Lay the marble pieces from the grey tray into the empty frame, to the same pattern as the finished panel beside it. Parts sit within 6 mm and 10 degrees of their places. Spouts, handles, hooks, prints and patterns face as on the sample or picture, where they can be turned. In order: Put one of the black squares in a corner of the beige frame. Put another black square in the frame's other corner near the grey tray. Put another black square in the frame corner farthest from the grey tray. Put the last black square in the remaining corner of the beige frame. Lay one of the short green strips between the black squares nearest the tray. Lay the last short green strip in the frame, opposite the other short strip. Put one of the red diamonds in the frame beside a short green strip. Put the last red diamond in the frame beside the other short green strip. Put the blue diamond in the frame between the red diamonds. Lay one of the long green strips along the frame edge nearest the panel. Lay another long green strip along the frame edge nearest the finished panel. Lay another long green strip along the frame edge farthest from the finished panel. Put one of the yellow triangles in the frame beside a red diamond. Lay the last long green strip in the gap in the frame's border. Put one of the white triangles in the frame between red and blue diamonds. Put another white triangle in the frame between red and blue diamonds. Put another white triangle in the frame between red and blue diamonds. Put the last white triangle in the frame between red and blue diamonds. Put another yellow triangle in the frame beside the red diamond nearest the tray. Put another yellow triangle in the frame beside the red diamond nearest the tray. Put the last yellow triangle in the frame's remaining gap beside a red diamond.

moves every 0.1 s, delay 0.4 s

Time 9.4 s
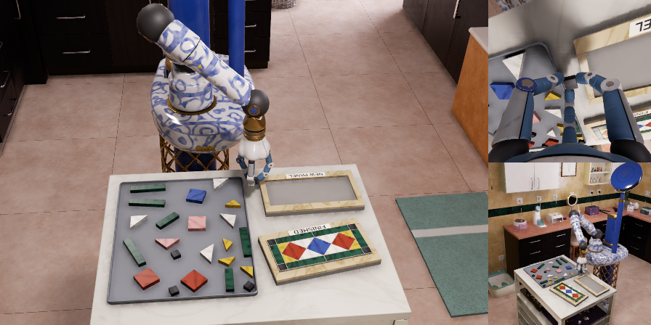C537 R512780598500600500576501435022t500481646i516509646m484509646e447668612

Ri497499499m502497499
hold
hold
hold
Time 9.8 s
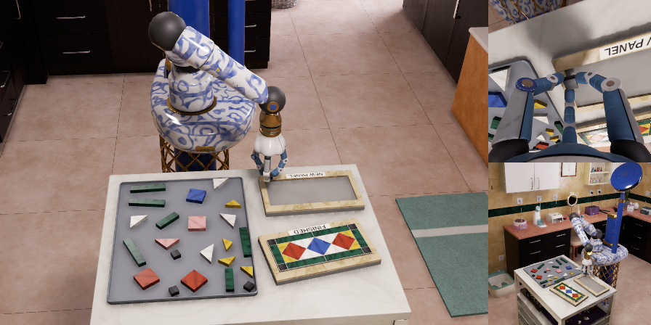C537 R521781603499600500577501436022t500481646i517509646m484509646e455671608

hold
R500504500500499500500
R499509500
R499510500500499500500
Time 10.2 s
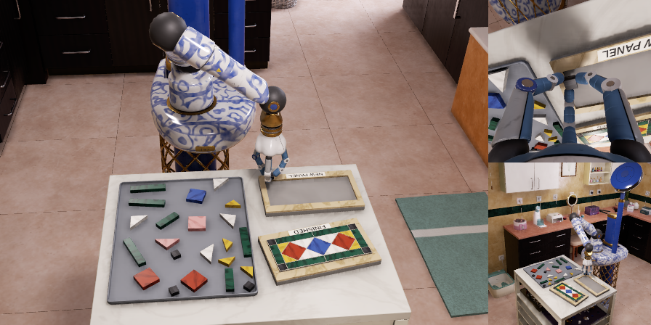C537 R521781603500600500578500437022t500481646i516509646m483509646e455671608

R500507500e500506496
Re499505497
R500501499
hold
hold
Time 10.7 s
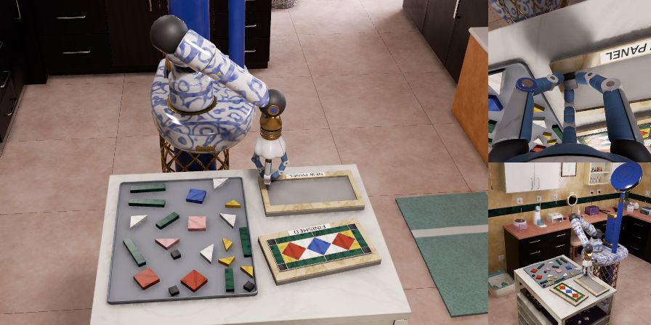C537 R521784603500600500578500438022t500481646i516509646m483509646e456673606

Rt500502499i499498500m503499499
Rt500501500i500499500m501500500
Rt500499500i501500500m499500500
Rt500499500i501501500m498500500
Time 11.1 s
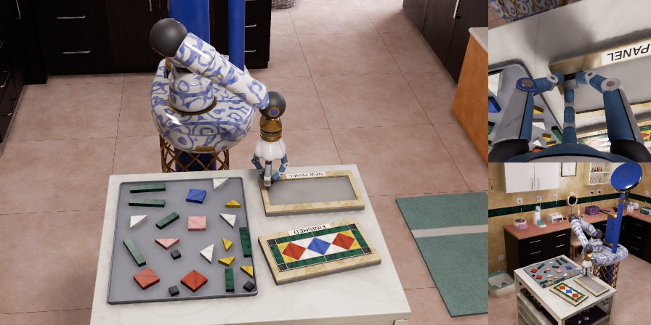C537 R521785603500600500578500438022t500481646i516509646m483509646e456674605

Rt500498500m498500500
hold
R499500501m499501500
R496500503t500499500i501501500
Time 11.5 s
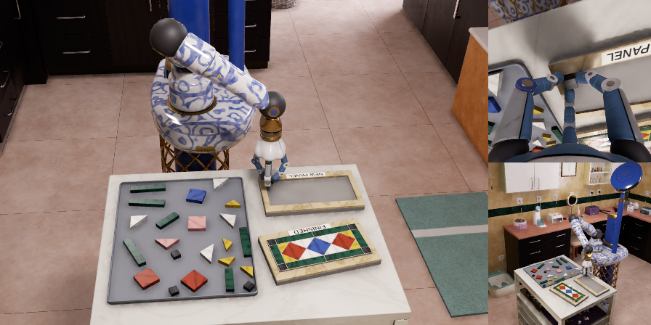C537 R521785603500600500578500438024t500480647i517509646m483510647e456674605

R494500505m499501500
R495500504t500499500
Rm500501500
hold
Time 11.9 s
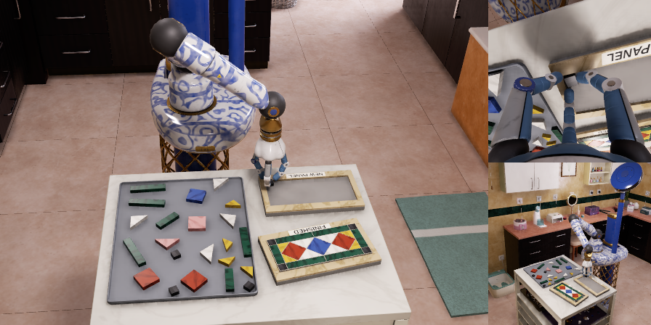C537 R521785603500600500578500438026t500479647i518510646m481510647e456674606

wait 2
R500494500t500497500i503502500m497502500
R499487499
R493484492499498500500
R485484483500497500500
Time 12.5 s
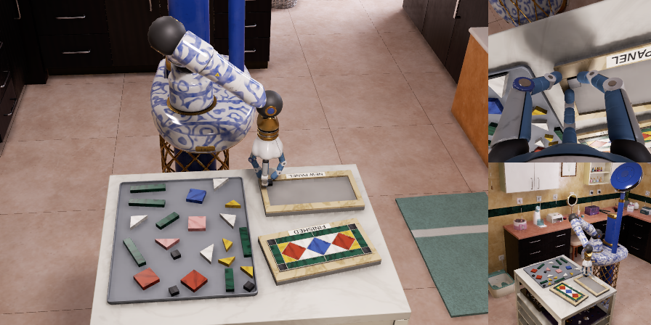C537 R519785604500600500578500438029t500478647i519511646m481511647e455673606

R475485470500495500500
R466487459500493500500
R458490451500492500500
R454493446500491500500
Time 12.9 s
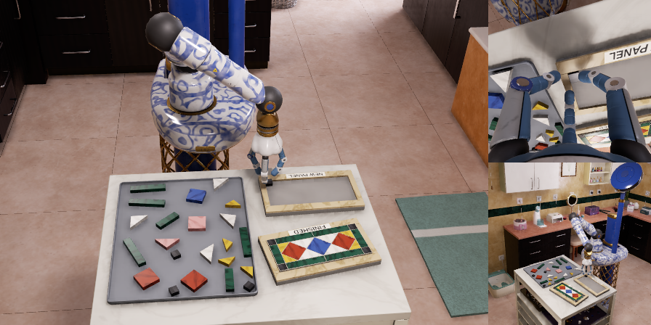C537 R518781603500600500579500439034t500475647i521513646m478513647e452671608

R452497444500491501500
R452500444499491501500
R452502444499490501500
R452504443499490501500
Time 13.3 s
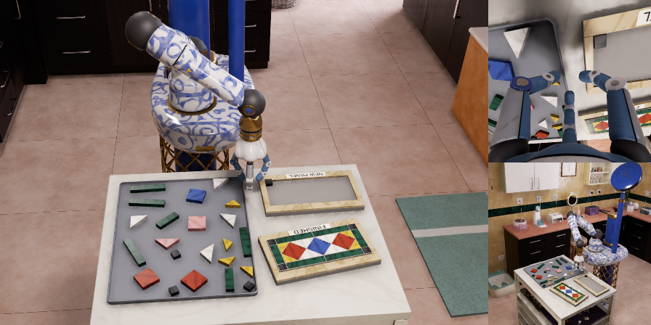C537 R505776587501600500584500446035t500475647i522513646m478513647e438673611

R452508443499491501500
R453512444499491501500
R459514451499492501500
R466515460499493501500
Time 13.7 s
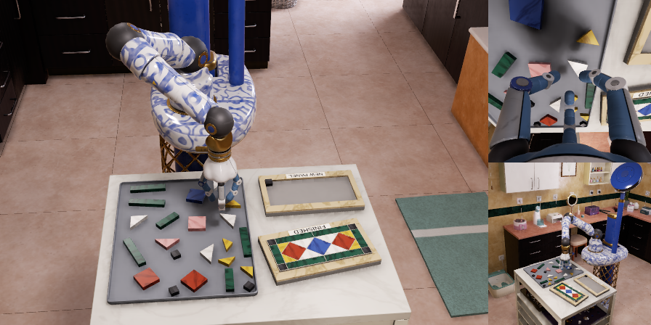C537 R485775563501600501591500459035t500475647i522513646m478513647e426681610

R477515472499495501500
R487514482
R495510491498499501500
R499505498
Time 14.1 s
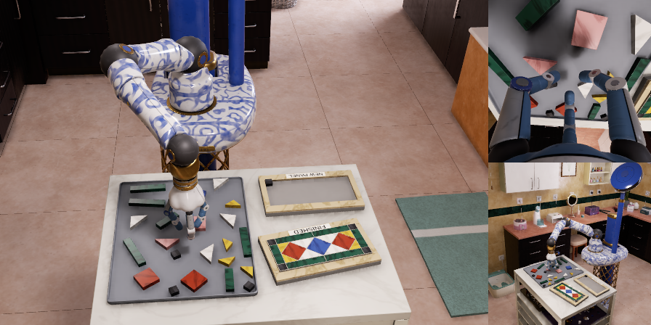C537 R465780541501600502596500471035t500475647i522513646m478513647e423694605

R500501500499500500500
hold
hold
hold
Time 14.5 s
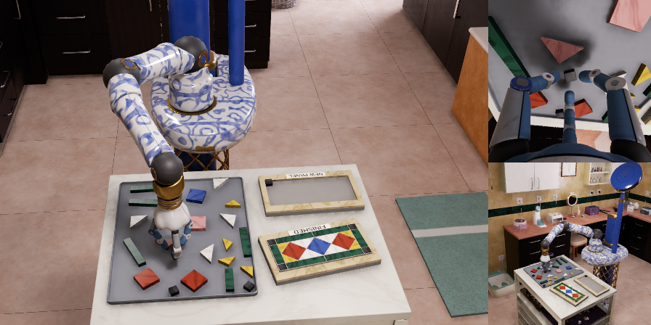C537 R458785533500600502597500475035t500475647i522513646m478513647e424701602

hold
R501507500500499500500
R501513501500498500500
R501512501
R500508500
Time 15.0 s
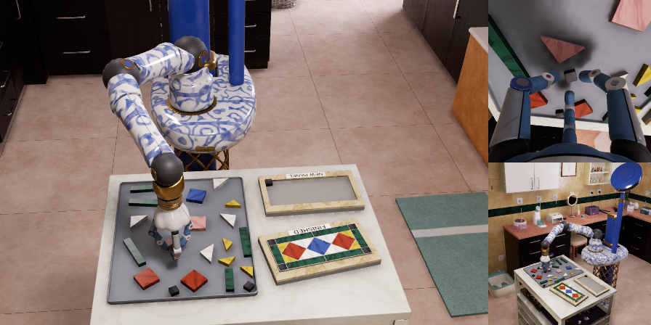C537 R458786532500600500597500476035t500475647i522513646m478513647e424701602

R500504500
hold
hold
hold
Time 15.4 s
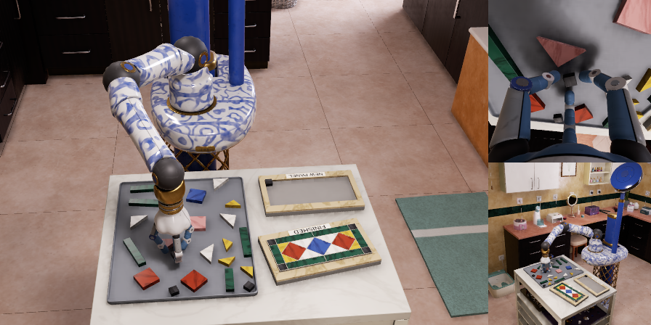C537 R459789532500600500597500477035t500475647i522513646m478513647e424703602

hold
Rt500505500i496497500m505497500
Ri492495500m509495500
Rt500505500i495497500m505497500
Rt500505500i496498500m505497500
Rt500505500i499500500m503498500
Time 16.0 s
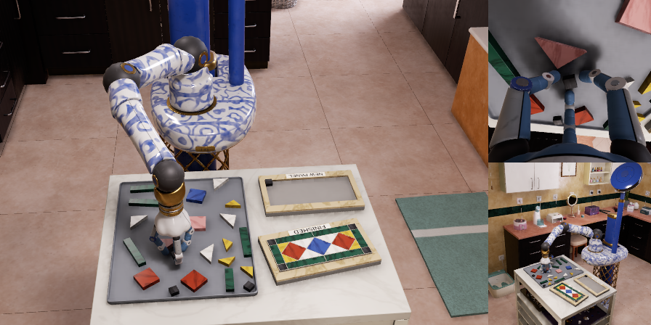C537 R459791532500600500597500477035t500475647i522513646m478513647e424704602

Rt500502499i496498499m504498498
Rt500502498i495496497m505497497
hold
Ri496497498
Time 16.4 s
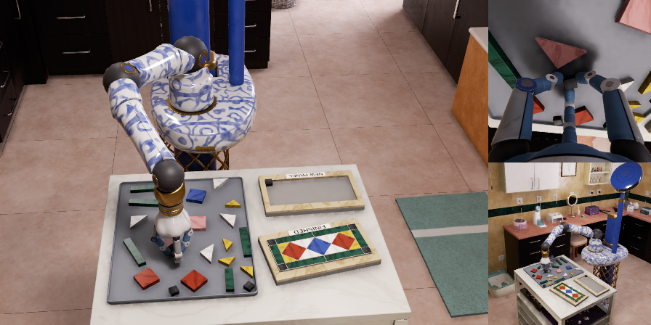C537 R459790532500600500597500477023t500480647i517510647m484509647e424704602

Ri497499499
hold
hold
R500496500
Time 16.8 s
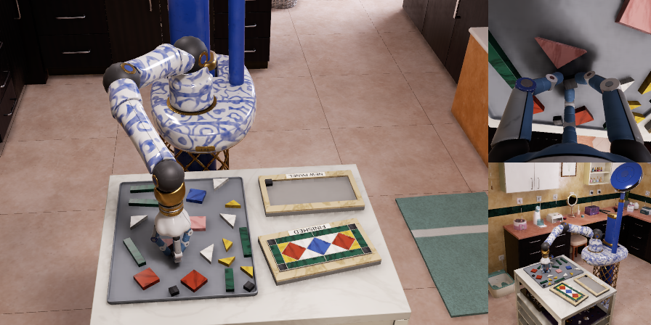C537 R459791532500600500597500477021t500480646i516509646m485509646e424704602

R501492501
R503489502501499501500
R506487504501497501500
R513486510500493500500
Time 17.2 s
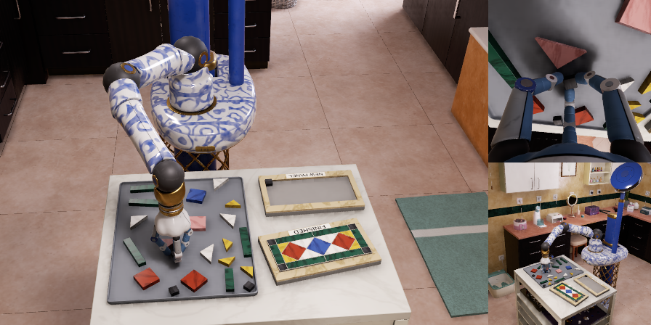C537 R459790532500600500597500477021t500480646i516509646m485509646e424704602

R521487516500489500500
R531491523500484500500
R540494528500481500500
R547497535500477499500i496498498m503499499
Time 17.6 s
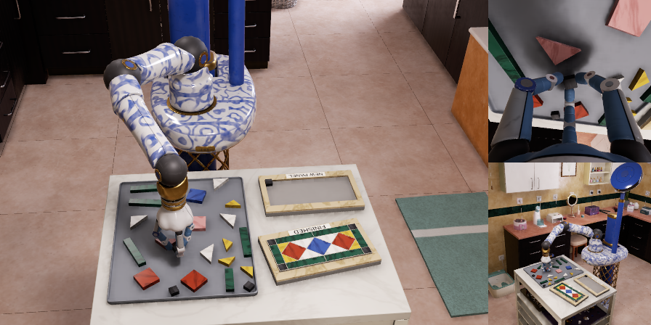C537 R461786534499600501598501480021t500480646i516509646m485509646e424701602

R552499538501474499500
R554500540501473500500
R555500540501473500500
R555500540501473500500
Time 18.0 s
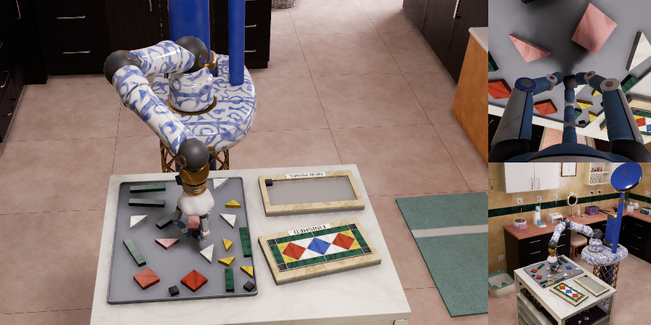C537 R475782544499600500600501505021t500480646i516509646m485509646e425696603

R553500539501474499500
R549500536500476499500
R544501532500479499500
R535502526501483500500
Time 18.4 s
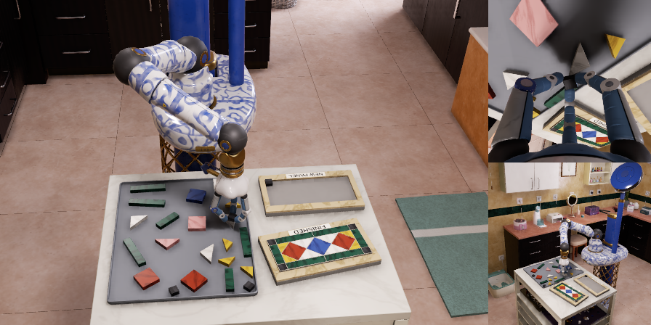C537 R498782561499600500590501543021t500480646i516509646m485509647e431693602

R526502520501487500500
R516501512500491499500
R509501507500495499500
R504501503
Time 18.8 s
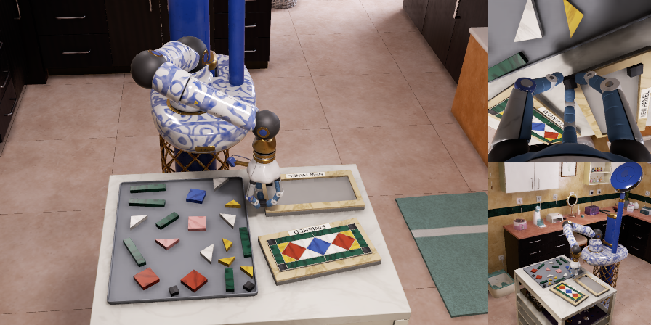C537 R518782576499600500571500570021t500480646i516509646m485509647e443693598

hold
hold
hold
hold
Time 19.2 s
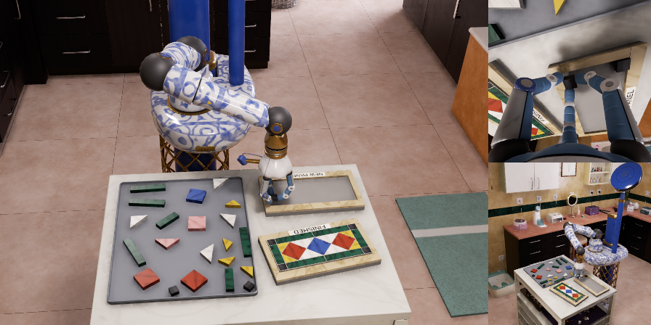C537 R524783580500600501562500578021t500480646i516509646m485509647e449694596

R500501500
R500503500
R500506500500499501500
R500506500
R500504500500500500500i497497499m504498498
hold
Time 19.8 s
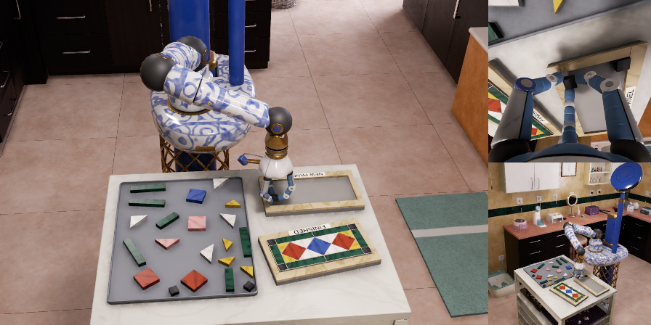C537 R524783580500600501562500578021t500480646i516509646m485509647e449694596

hold
hold
Rt500502499i498499499m501499499
Rt500501500i499500500m499500500
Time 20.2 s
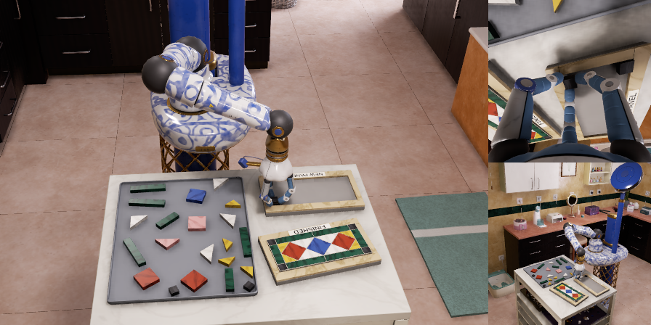C537 R524786580499600501562500579021t500480646i516509646m485509647e450695596

Rt500499500i501501500
Rt500498500i502501500m499501500
hold
hold
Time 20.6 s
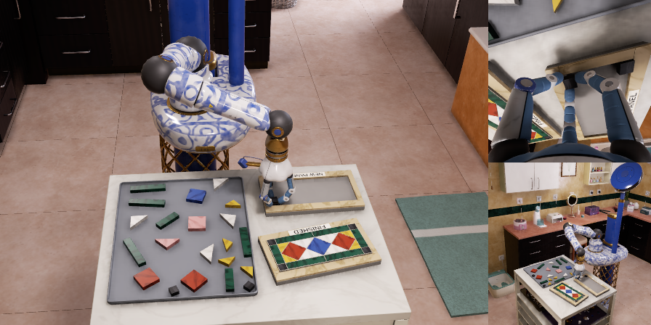C537 R524786580499600501562500578022t500480646i516509647m485509646e450695596

R498500498i501501500m498501500
R495500495
R495500495m498501500
R498499497
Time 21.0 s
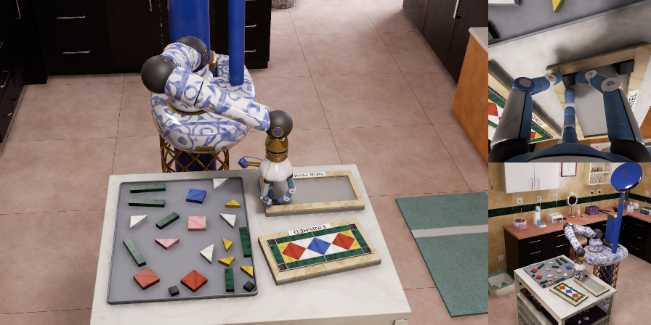C537 R524786580499600501562500578025t500478646i518510647m484510646e450695596

hold
R500500500
hold
hold
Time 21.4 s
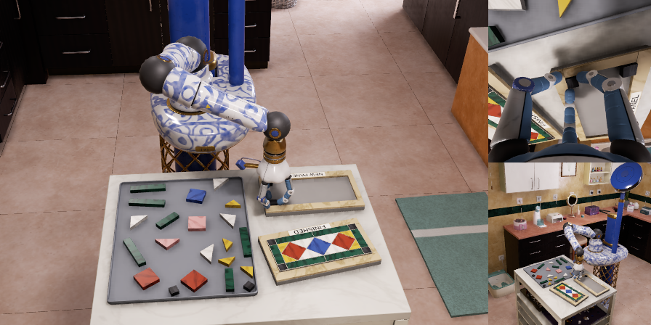C537 R523786579499600501562500578027t500478646i519511647m482511646e449695596

hold
R500494500t500496500i504502500m496502500
R499487499
R494484492499501500500
R487484484498502500500
R478485471497504500500
